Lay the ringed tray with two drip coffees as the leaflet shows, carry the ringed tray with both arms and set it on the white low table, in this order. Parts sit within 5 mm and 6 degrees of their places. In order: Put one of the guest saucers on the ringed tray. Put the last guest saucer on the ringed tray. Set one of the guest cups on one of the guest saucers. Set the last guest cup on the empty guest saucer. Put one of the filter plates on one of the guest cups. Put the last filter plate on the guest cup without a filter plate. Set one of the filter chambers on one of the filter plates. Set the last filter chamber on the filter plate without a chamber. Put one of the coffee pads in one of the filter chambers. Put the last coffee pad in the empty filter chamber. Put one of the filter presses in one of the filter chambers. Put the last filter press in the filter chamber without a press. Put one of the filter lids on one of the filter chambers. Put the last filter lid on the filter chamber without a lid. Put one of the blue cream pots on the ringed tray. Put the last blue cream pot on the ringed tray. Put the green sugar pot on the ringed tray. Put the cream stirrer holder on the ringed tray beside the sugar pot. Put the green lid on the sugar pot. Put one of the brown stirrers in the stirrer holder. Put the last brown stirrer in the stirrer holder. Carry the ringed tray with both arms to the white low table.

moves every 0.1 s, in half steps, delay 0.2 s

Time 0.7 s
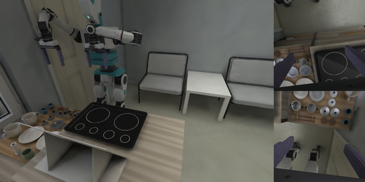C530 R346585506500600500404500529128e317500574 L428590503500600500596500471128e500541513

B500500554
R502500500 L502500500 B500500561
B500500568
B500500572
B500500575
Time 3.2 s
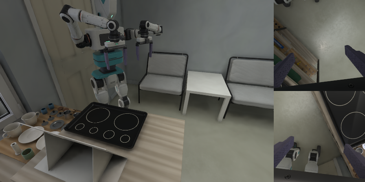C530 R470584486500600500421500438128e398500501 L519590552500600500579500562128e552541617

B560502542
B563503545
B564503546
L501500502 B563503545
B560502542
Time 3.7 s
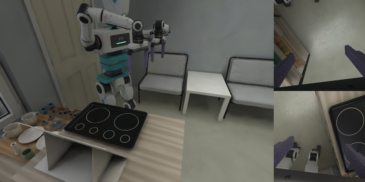C530 R511585471500600500432500426128e438501474 L549590544500600500567500574128e571541614

B555502539
B548502534
B539501528
B530500522
L497498499 B519500514
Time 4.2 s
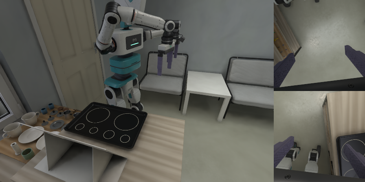C530 R549585464500600500443500418128e476501456 L576590541500600500556500583128e588541613

R496498500 B508500505
B501500497
B500500489
B501500480
B502500472
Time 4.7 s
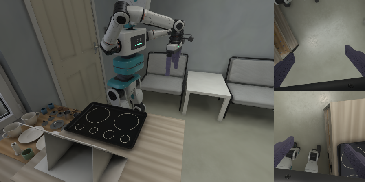C530 R554584462500600500444500417128e481500453 L580590540500600500555500583128e592541611

R499502498 L501500497 B503500464
R497500499 B504500456
R499500498 L499500498 B504500449
B504500443
R499500498 L499500498 B505500437
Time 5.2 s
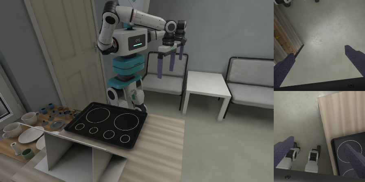C530 R539585450500600500433500426128e466500452 L577590522500600500567500574128e599541592

B505500432
B505499428
B505499425
B505500422
B506500420
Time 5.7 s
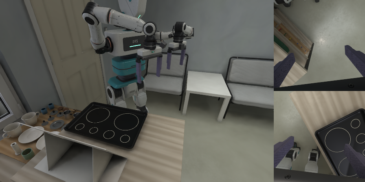C530 R510585433500600500415500447128e440501455 L566590494500600500584500554128e606541555

B506500420
L498500499 B506499420
B505499421
B505500423
B505500426
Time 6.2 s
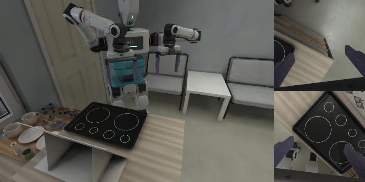C530 R472585425500600500403500475128e412501468 L544590466500600500597500525128e600541512

B505500430
B505500435
B504500440
L502500500 B504499447
B503499453
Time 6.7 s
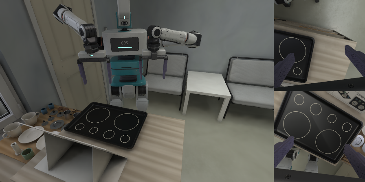C530 R439585428500600500400500501128e392501485 L519590448500600500600500499128e585541478

B503500460
R502500500 L502500502 B502500468
B502500477
B501500485
R502500500 B500500493
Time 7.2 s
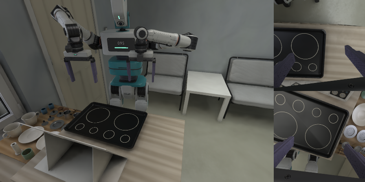C530 R422585433500600500401500515128e384501496 L504590442500600500599500485128e574541462

L502500500
hold
hold
hold
hold
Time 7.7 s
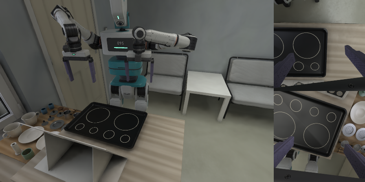C530 R421585434500600500401500517128e383501497 L503590442500600500599500484128e573541461

hold
R500502500 L500502500
R500510500e500510500 L500510500e500510500
R500524500e500524500 L500524500e500524500
R500536500e500536500 L500536500e500536500
R500546500e500542498 L500546500e500544500
R500550500e498544498 L500550500e502546500
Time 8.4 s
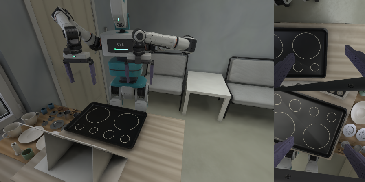C530 R421590434500600500401500517128e383505497 L503595442500600500599500484128e573546461

R500546500e498542498 L500546500e502542500
R500538500e500538500 L500538500e500538500
R500536500e500538500 L500536500e500538500
R500538500e500538500 L500536500e500538500
R500538500e500538500 L500538500e500538500
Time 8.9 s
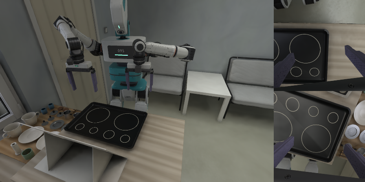C530 R421602434500600500401500517128e383517496 L503608442500600500599500484128e573557461

R500538500e500538500 L500538500e500538500
R500538500e500538500 L500538500e500538500
R500538500e500538500 L500538500e500536500
R500536500e500538502 L500536500e500536500
R500534500e502538502 L500532500e500538500
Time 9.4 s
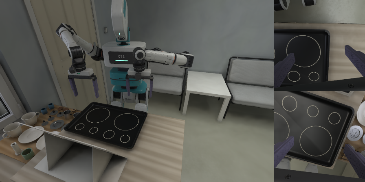C530 R421613434500600500401500517128e383527496 L503618442500600500599500484128e573568461

R500526500e502536504 L500526500e498534500
R500514500 L500514500e500522500
L500504500e500506500
hold
hold
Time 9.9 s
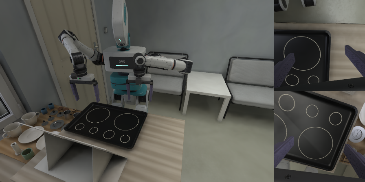C530 R421618434500600500401500517128e384534497 L503624442500600500599500484128e573575461

hold
hold
E489496
E465487
E435477
E416470
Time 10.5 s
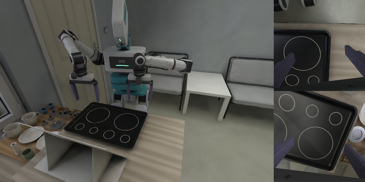C530 R421618434500600500401500517128e384534497 L503624442500600500599500484128e573575461

E418471
E442479
hold
hold
hold
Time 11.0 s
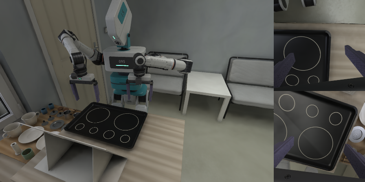C530 R421618434500600500401500517128e383534497 L503624442500600500599500484128e573575461

hold
hold
hold
R483506502500522504460e492506498 L519494497501474497460
R463512504503546510460e483516493 L537490494499450494460e521472518
R455520506507556512460e479528486 L545488494501440493460e526470522
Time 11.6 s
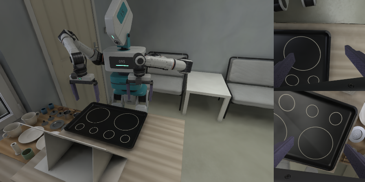C530 R420619434498600500403498523128e383535497 L505623442501600500600499492128e574574461

R455526506507560512460e474538482 L546488496502438495460e522484520
R456530508507560512460e472544481 L546490493502438495460
R456528508508560511460e472548481 L546492493502438492460e519484519
R457528509509560509460e480542484 L546490496505438493460e518478520
R457530509511560508460e483538486 L544490497504438495460e518486520
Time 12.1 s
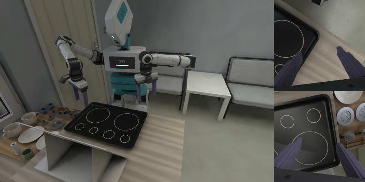C530 R408626436490599510431485571088e376545492 L517620440506600503587493549076e580569467

R459528508513560507460e486538487 L544490497504438495469e518496517
R459528508512562505474 L545490494506438494500e517498516
R462528509514560504500 L543490495506438494500
R464528508514560504500 L541490496505438497500
R463528506514560501500e480542497 L543492495505438497500
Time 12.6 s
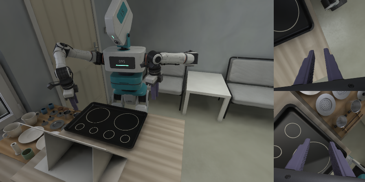C530 R396633439496596527483473595048e372554489 L529618439506599513544486589024e586567472

R463526506513560500500e473546501 L541492496508438498500
R463528506512560498500e475538504 L539490497508438498500
R465528507512560496500e478528505 L541490496506438499500
R466528505512560493500 L540490494505438502500
R467526502511560492500 L539490493505438502500
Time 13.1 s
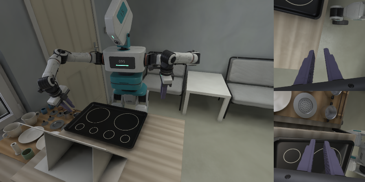C530 R386641441516592537537460584022e366565489 L541615438497598520485479597024e591569478

R467528502510560493500e464540522 L539490493505438502500
R466528500510560493500e462544527 L539490493506438503500
R465526498509560491500e465536528 L539490493506438503500
R465526498507560487500e464526535 L538490491505438504500
R464526497504560486500 L540490490505438504500
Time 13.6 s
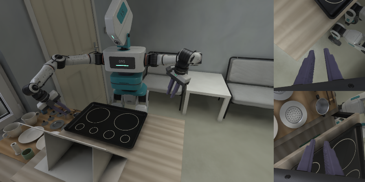C530 R377649441543586528572448546022e357575495 L552612436481596520434473570024e598571485

R463526495502560487500 L540490490503438505500
R463526495502560487500 L539490488503438505500
R462526493502560487500 L537490489503442505500
R461526491500560487500 L524494494502464504500
R459526491497562486500
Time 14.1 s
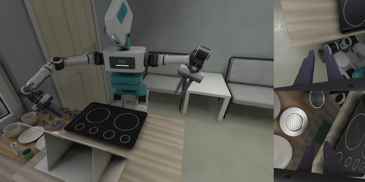C530 R366656440562578500578438499022e347582508 L563609433468594508408467520024e603575494

R457528491495562487500
R455526492494560489500
R455524492493560490500e477510576
R452524492492560489500e483506573
R449526493490560490500
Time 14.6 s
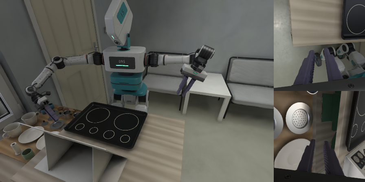C530 R354663437559570460557428460022e339586529 L564609433467594506407466515024e604575495

R449528493489562492500
R448524492487562493500
R450522495488556495500
R466516500494534497500
R488506499497512499500
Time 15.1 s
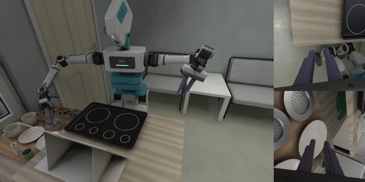C530 R341670436531560426523420445022e337589546 L564609433467594506407466515024e604575495

hold
hold
R500526500
R500552500
R503560501501500502500
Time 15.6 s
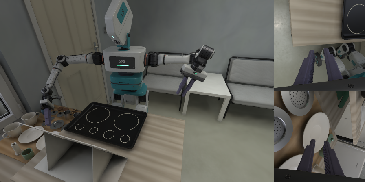C530 R339673436527559424519419445022e337590546 L564609433467594506407466516024e604575495

R503556501
R504544495
R506530490
R504516486
R506506486
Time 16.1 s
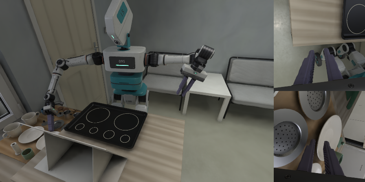C530 R340687434527559424520419445022e338595538 L564609433467594506407466516024e604575495

R506502486
R505502484
R503500489
hold
hold
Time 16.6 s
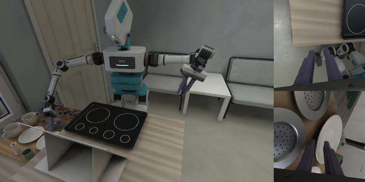C530 R341687431527559424520419444022e338596535 L564609433467594506407466516024e604575495

hold
R500502500500500500479
hold
hold
hold
hold
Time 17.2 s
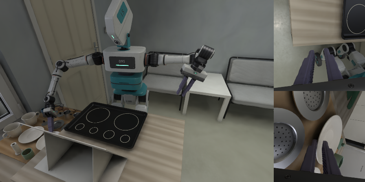C530 R341687431527559424520419444005e338597535 L564609433467594506407466516024e604575495

hold
hold
hold
R500472500
R500444500
R499430503
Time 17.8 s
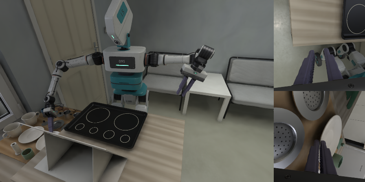C530 R342685431527558423520419445004e338595537 L564609433467594506407466516024e604575495

R502418499
R501404497
R504396500499498498500
R516396505497494499500
R533406510497490499500
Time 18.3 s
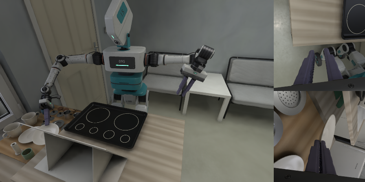C530 R342662431527560425521420444003e337586547 L564609433467594506407466516024e604575495

R554418516499482498500
R573430522499474498500
R586438529497470499500
R594442531497468499500
R597448528499468498500
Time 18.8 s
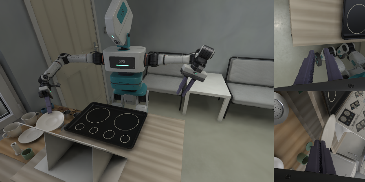C530 R358640436541560431531420449003e337587557 L564609433467594506407466516024e604575495

R598454522499468498500
R603462517499468498500
R605468514499466498500
R606476507499466498500
R606484502499468498500
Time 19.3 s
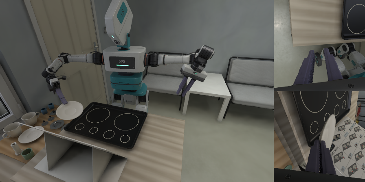C530 R385629442560560447545420461003e337585553 L564609433467594506407466516024e604575495

R608492499501468497500
R610496493499468498500e506476422
R609498491499470498500e514470413
R608500490499470498500
R604504487499468498500
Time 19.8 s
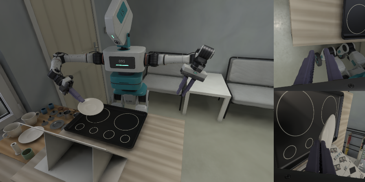C530 R416627442574560468555420476003e338578532 L564609433467594506407467516024e604576495

R602510486499468498500
R597520482499470498500
R593530479499470498500
R588542473499468498500
R583550469499468498500
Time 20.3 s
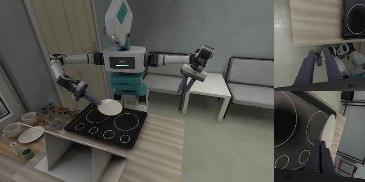C530 R444631437580559493559420494003e350577504 L564609433467594506407467516024e604576495

R581554465499470498500
R575552466499474498500
R546530480499484498500
R515508494 L500500500
R497498499
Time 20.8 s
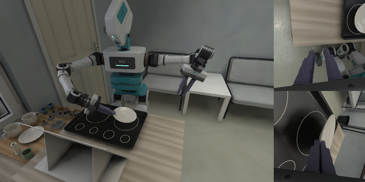C530 R464644429580559515558419509003e371588482 L564609432467594506407467515024e604576495

hold
hold
hold
R502520504e502506499
R505538504e505514497
R502536504
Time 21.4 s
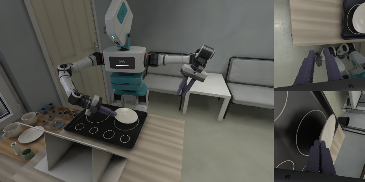C530 R464645429580559514558419510003e371588482 L564609433467594506407466516024e604576495

R500524500
R500510500
hold
hold
R500500500500500500514
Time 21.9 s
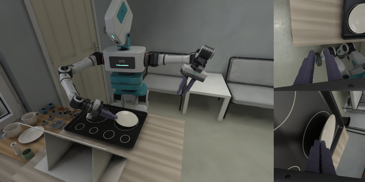C530 R464652430580559514558419510003e372591481 L564609433467594506407466516024e604575495

R500500500500500500511
hold
hold
hold
hold
hold
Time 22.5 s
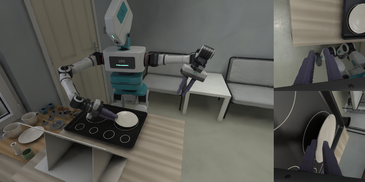C530 R464652430580559514558419510014e372591481 L564609433467594506407466516024e604575495

hold
R498514501
R494528501
R496528500
R495518498
R479506495
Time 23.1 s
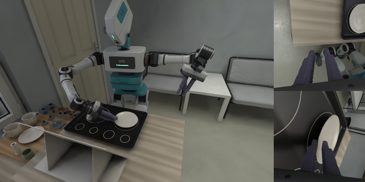C530 R463656430580559514558419510014e372593482 L564609433467594506407466516024e604575495

R467498493
R475498495
R490500499
hold
hold
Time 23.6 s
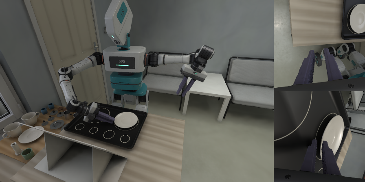C530 R458657429580559514558419510014e371594483 L564609433467594506407466516024e604575495

R497466499
R491436505500496500500
R473444526500480500500
R454470550500462500500
R438486567500448500500
R431496578502440499507
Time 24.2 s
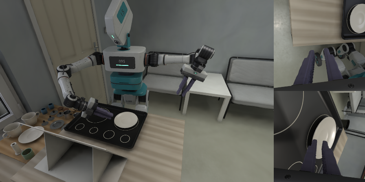C530 R454647433578559522557419516014e369589483 L564609433467594506407466516024e604575495

R425500581502436499500
R422502578500434500500e518496488
R418502571500434500500e520492487
R414500564500436500500e517494486
R410500556501436502500e521492489 Le500492504
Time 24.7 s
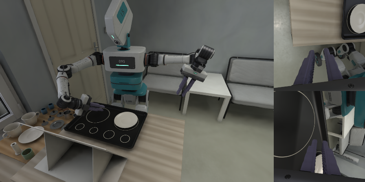C530 R434646453554559560539419544021e372588481 L564609433467594506407466516024e604576495

R406502544501434502500e525472484 Le501492506
R406502532500436500500e536446478
R405500522500440500500e540436481
R400500513501438502500e538446486
R393500503501436502500e524464494
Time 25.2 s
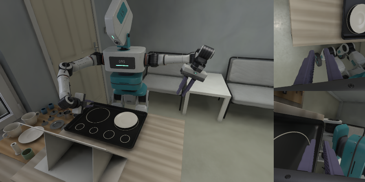C530 R409646465512559580508419559021e379578478 L564609432467594506407466516024e604574496

R389500496500436500500e507472501
R388502494500436500500
R390504489501434502500
R393506483499434503500
R399512477498436501500
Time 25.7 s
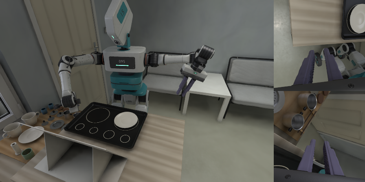C530 R379646466465559573474419553021e379570479 L564609433467594506407466516024e604574496

R403518472500436500500
R410526467500436500500e465494523
R416534461500436500500e447514533
R421542454500436500500e437534539
R425548449497438499500e433546545
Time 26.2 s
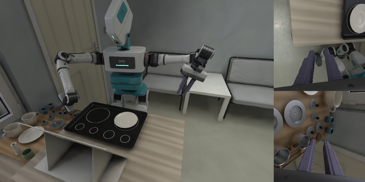C530 R352651458429559540448419528021e369568486 L564609433467594506407466516024e604575496

R430552447497438499500e436548550
R435556442498436501500e438550558
R436558441498436501500e438556567
R440556444497438499500e445548571
R460538463498458501500e467526548
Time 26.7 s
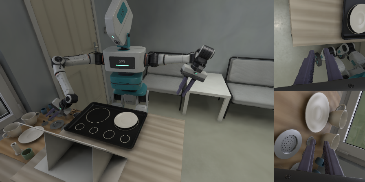C530 R333665443420559493441419494021e352582500 L564609433467594506407466516024e604574496

R486516487500482500500e488508520
hold
hold
R499526498
R498552496
